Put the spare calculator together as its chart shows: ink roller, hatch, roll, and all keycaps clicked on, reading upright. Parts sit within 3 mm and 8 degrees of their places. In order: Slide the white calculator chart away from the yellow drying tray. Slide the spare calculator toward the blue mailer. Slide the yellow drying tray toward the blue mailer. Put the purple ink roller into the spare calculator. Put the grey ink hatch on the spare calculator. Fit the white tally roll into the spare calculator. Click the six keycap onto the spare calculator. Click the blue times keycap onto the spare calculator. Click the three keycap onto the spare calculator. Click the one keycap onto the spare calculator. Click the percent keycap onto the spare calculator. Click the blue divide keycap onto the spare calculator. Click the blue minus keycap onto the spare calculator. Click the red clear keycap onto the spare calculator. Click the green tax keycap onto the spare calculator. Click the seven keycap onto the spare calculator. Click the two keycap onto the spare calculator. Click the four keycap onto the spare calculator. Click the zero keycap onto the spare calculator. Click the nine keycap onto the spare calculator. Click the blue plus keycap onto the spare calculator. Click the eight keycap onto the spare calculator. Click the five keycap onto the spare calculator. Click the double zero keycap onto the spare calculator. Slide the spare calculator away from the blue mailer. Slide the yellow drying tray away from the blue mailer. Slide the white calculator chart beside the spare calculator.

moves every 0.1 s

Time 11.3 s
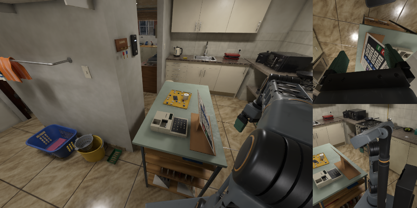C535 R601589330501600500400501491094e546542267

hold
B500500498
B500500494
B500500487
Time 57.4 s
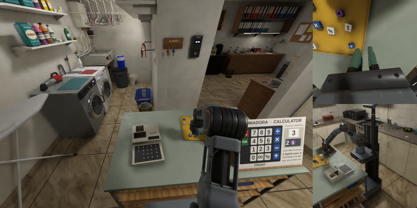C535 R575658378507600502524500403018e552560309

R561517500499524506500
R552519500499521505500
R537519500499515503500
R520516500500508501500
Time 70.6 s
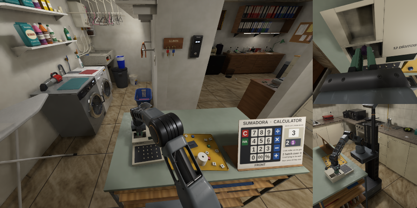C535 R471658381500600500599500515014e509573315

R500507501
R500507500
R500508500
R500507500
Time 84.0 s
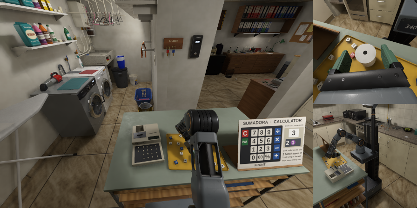C535 R571658340553542427419500441079e543572323

R500505500
R500511500
R500514500
R500514500
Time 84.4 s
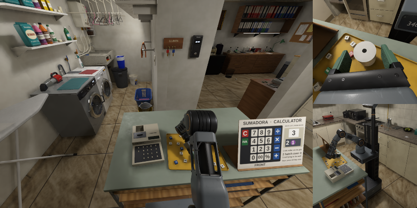C535 R571661340553542427419500441079e543575324

R500511500
R500508500
hold
hold
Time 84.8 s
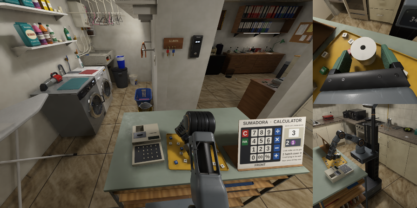C535 R571665340553542427419500441079e543577326

R500500500
hold
R500500500500500500460
R500500500500500500460
R500500500500500500460
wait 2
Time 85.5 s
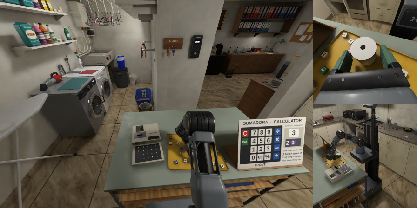C535 R571665340553542427419500441070e543577326

R500500500500500500460
R500500500500500500460
R500500500500500500490
R500498500500500500490
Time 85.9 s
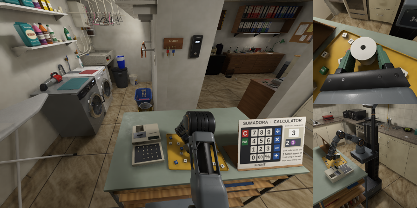C535 R571665340553542427419500441057e543577326

R500491500500500500490
R499482501
R492474505502498502500
R482468511506494505500
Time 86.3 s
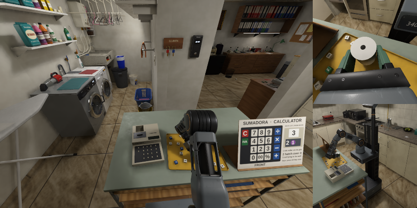C535 R570658341554544428420500440057e542572322

R466469521512489511500
R452474530517484516500
R442480536519482519500
R438486537518481522500
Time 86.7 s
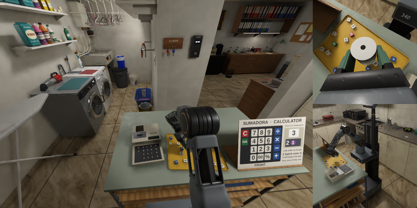C535 R551647353555569453435500424057e533560311

R436491538517480524500
R435493539516480526500
R434495538514480528500
R433497538512480528500
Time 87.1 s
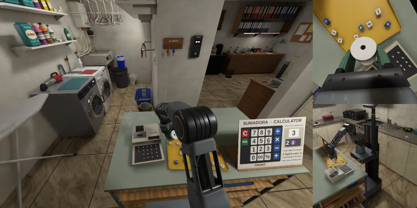C535 R527644367537591482457499410057e527557305

R432499537510479529500
R431500537508479530500
R432502536505480531500
R433504535503480530500
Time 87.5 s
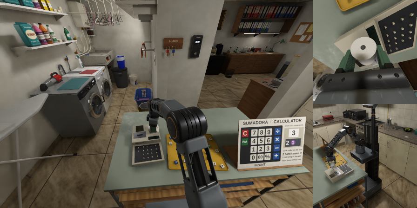C535 R494643384493600500490499400057e523562310

R439507531501482528500
R449510525500485524500
R466512517500490516500
R482511509499495509500
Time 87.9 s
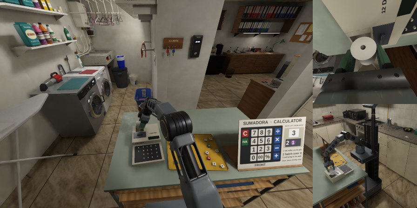C535 R472647394462592495513500401057e518575321

R493507504499498505500
hold
hold
hold
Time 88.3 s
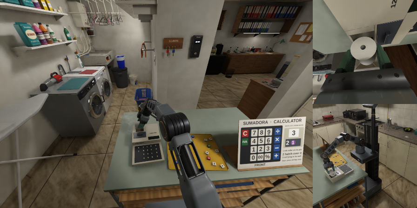C535 R470648395458591493515500401057e518578323

hold
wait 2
R502504501
R503509501
R502513501
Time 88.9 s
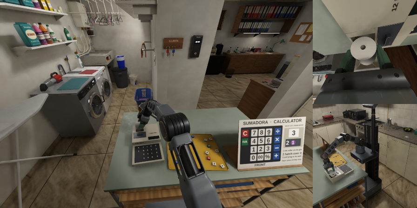C535 R471650396458591493515500401057e518579323

R501513500
R501512500501500499500
R501510500
R501508500
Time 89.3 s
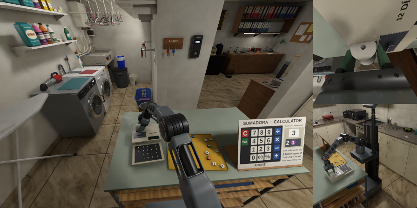C535 R471656396459591494515500401057e518581324

R501505500
hold
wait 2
R500500500500500500510
hold
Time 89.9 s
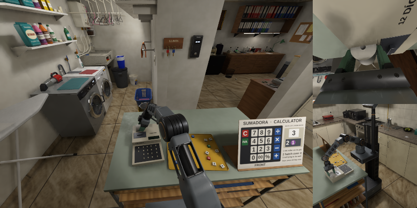C535 R471657396458591494515500401057e518581325

hold
hold
hold
hold
R500496500
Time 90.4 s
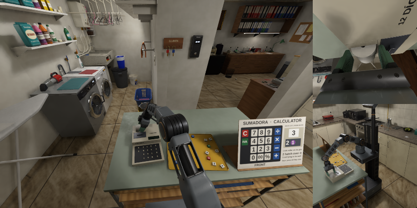C535 R471657396458591494515500401067e518581325

R500489500
R500483500
R501482500
R500486500
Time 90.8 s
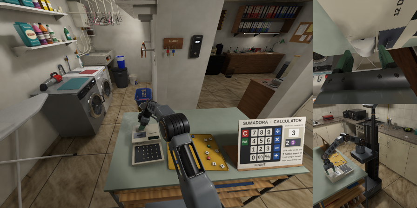C535 R471651396458591494515500401067e518579323

hold
hold
hold
hold
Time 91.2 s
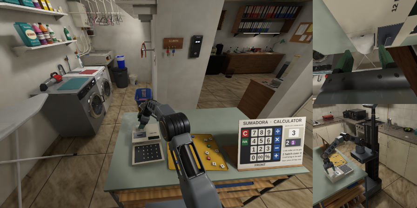C535 R471649396459591494515500401067e518578323

R512496495500501498460
R525493489500502495460
R543495482501503491460
R557502475502504487461
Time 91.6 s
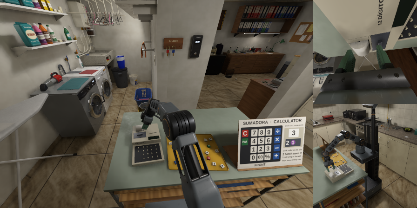C535 R481648391465594496512500401053e522571319

R564508471501504485500
R566513470501504485500
R565519471501505485500
R563524472500505485500
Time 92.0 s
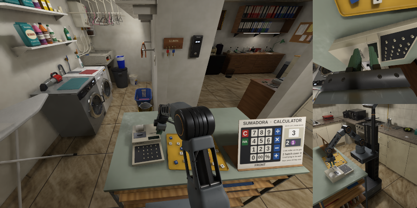C535 R509653379485599500506501400023e530559309

R554529476500504487500
R541531482500503490500
R525527489
R511520495500501497500
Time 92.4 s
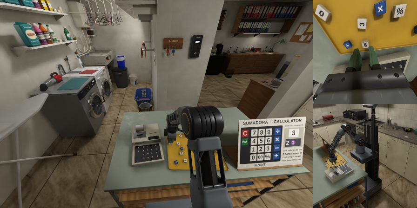C535 R526665371499600500501500400023e534559309

R503510498500500498500
R500503499
hold
hold
hold
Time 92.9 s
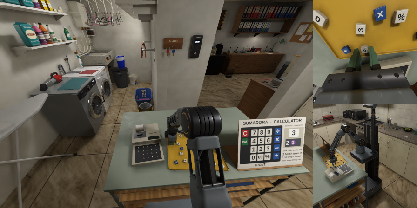C535 R527668371500600500501500400023e534560310

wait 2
R500504501
R500508501
R500509500
R500507500
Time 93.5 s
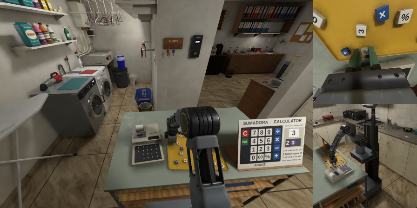C535 R527671371500600500501500400023e534561312

R500504500
R500502500
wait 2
R500500500500500500477
hold
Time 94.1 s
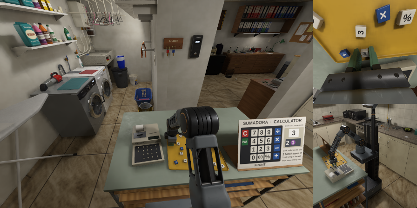C535 R527672371500600500501500400023e534562312

hold
hold
hold
hold
R500499500
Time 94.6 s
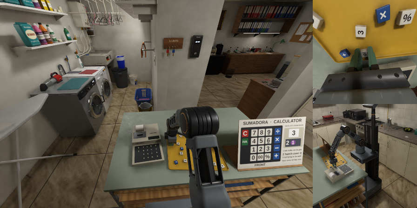C535 R527672371500600500501500400018e534562312

R500495500
R499490500
R495480498500505500500
R489471495500513500500
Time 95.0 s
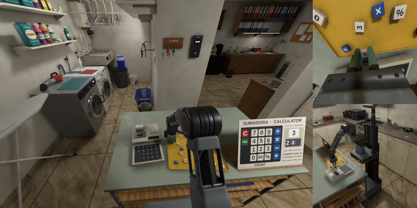C535 R526666370500600500496500400018e534559310

R478469490500527500500
R468474485500539500500
R462482482499545500500
R461489482499547500500
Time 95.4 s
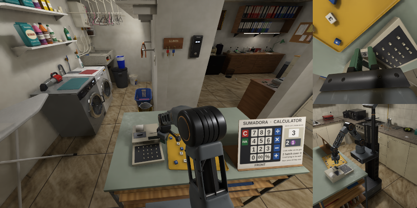C535 R512656364500600500442500419018e530554301

R462496483500547500500
R463501483500546500500
R467507484500541500500
R472511487500534500500
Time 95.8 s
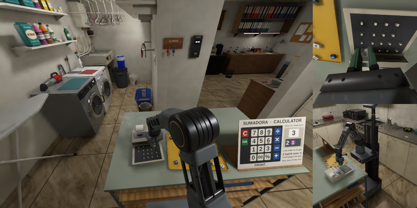C535 R497657357501600500405501469018e524553298

R482513491500522500500
R491512496500512501500
R497508499
hold
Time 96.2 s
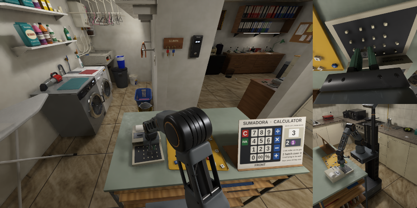C535 R493661355500600500401500485018e521555299

hold
hold
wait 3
R500504499
R500508499499500500500
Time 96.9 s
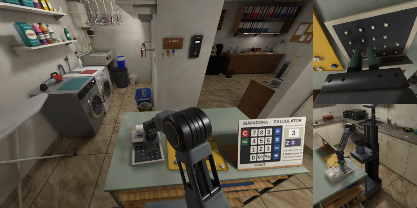C535 R493662355500600500401500485018e521555299

R500510499
R500509500
R500509499
R500510500
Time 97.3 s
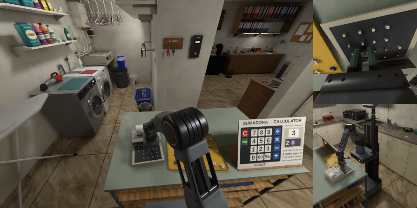C535 R493665355500600500401499485018e520556302

hold
hold
R501504500
R500499500
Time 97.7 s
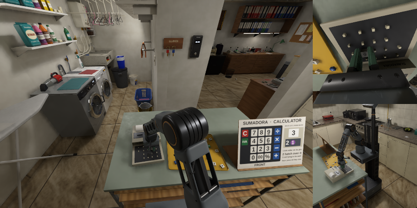C535 R493665355500600500401499485018e520556301

hold
R500498500
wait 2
R501498500500500499510
R501498500500500499505
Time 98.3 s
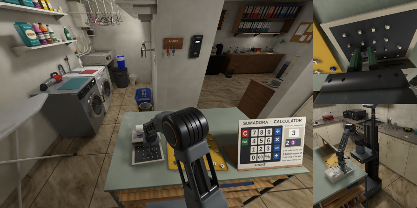C535 R493665355500600500401500485018e520556301

hold
hold
R500498500
R499495500
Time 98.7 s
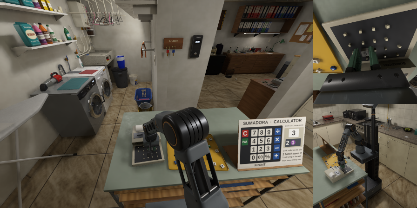C535 R493664355501600500401500485023e520556301

R508491501
R525489503
R544492506
R559497509500501501500
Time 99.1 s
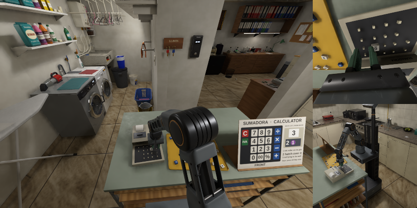C535 R503660356500600500401500485023e525553299

R568503510
R571507510
R567511509
R559514508
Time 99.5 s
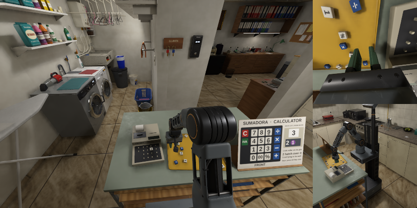C535 R532663360499600499401499486023e537553301

R544514506
R527513504
R513510502501500499500
hold
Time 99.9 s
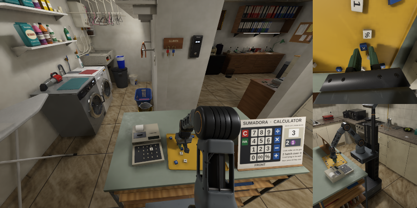C535 R545668362500600500401500486023e543556305

R501501500
hold
hold
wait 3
R500504499
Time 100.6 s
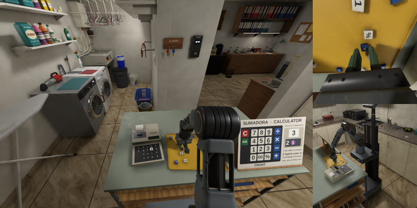C535 R545668362500600500401500486023e543556306

R500508499
R500509499
R500507500
R500504500
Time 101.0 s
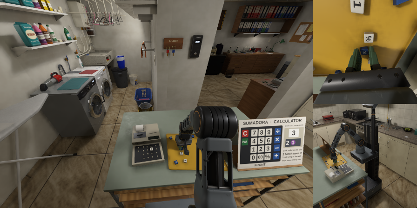C535 R545672362500600500401500486023e543557307

hold
hold
R500500500500500500477
hold
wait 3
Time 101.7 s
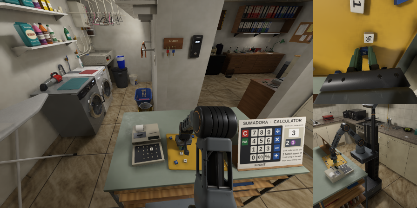C535 R545672362500600500401500486018e543558308

hold
R500499500
R500496500
R499490499
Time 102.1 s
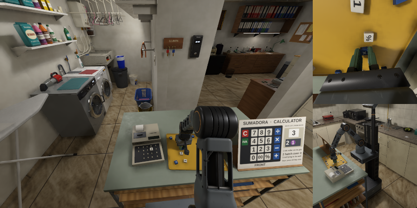C535 R545671362500600500401500486018e543557307

R491481499
R480474498
R461474497
R445479495
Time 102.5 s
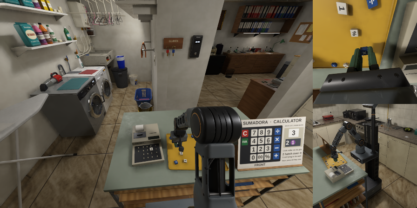C535 R533660361500600500401501486018e538553301

R437486494
R436493494
R442500495
R452506495
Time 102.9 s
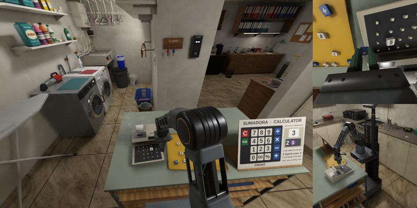C535 R508658358501600500401501486018e529552298

R468508497
R483509498
R493506500500499500500
hold
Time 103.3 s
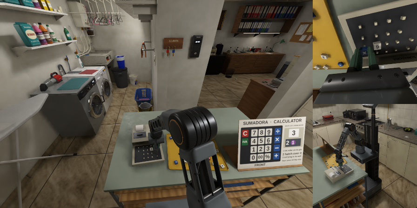C535 R501661358500600500401501485018e524554300

hold
hold
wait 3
R500504500
R500507499
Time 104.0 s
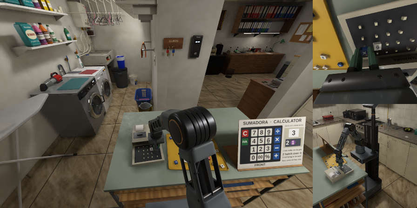C535 R501662358500600500401501485018e524554300

R500508499
R500508500
R500510500
R501510500
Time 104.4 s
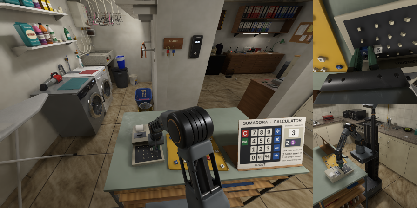C535 R501665358500600500401500485018e523556302

R501509500
R501509500500500500500
hold
hold
R500504500
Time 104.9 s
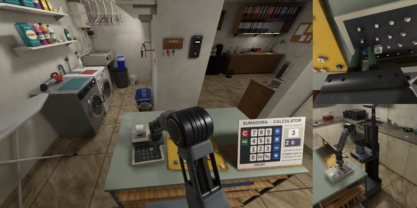C535 R501665358500600501401500485018e523556302

R500500500
R500499500
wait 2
R500498500500500500510
R500498500500500500505
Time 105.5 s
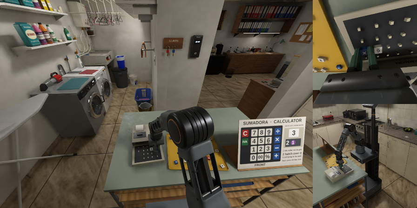C535 R501665357500600500401500485018e523555302

hold
hold
R500500500
hold
